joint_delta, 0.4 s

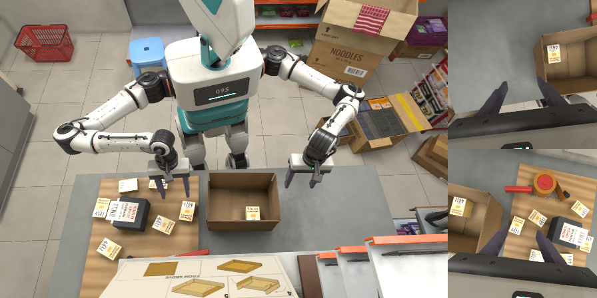R joints 99 62 -83 130 86 -95 79, 409 -252 214, 29 -6 -96, -21 -98 0, 75. L joints 90 40 -71 96 87 -103 39, 506 186 231, 13 -4 -99, -29 -96 0, 80. Torso joints 361. Base. Camera 733 -180 1124, -44 14 -89, 29 96 1

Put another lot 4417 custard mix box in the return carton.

R456744509553525532294500 L501499499500500499501500 B500500500
